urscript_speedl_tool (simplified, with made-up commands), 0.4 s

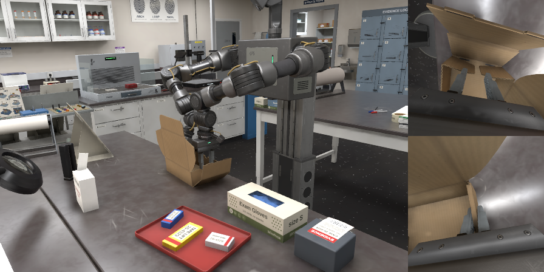R -153 535 1459, -40 88 -28, -57 0 82, 9. L -8 504 1292, 0 100 0, -82 0 -57, 40. Base. Camera 582, -1 28 96, 100 4 0

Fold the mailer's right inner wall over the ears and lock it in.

right: speedl(in_tool([0.003, 0.000, -0.001, 0.00, -0.01, 0.00]), a=5)
right: rq_move(244)
left: speedl(in_tool([0.000, 0.000, 0.000, 0.00, 0.00, 0.00]), a=5)
left: rq_move(159)
set_base([0.000, 0.000, 0.000])
